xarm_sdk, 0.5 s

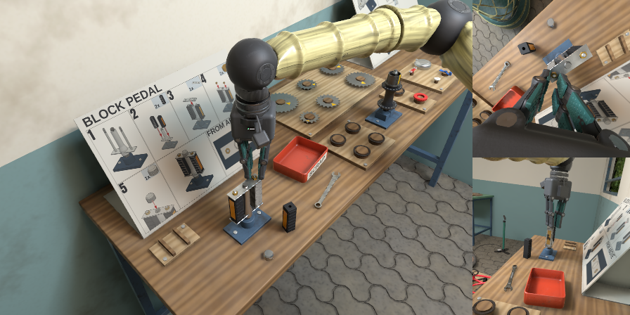R 720 -224 153, 0 0 -100, 97 22 0, 15. Camera 525 294 667, 31 -68 -66, -93 -37 -6
arm.set_servo_cartesian([719.6, -224.3, 153.0, -179.9, 0.1, 102.8])
arm.set_gripper_position(118)

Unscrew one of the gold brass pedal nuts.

arm.set_servo_cartesian([703.6, -219.1, 152.6, -179.9, 0.3, 45.1])
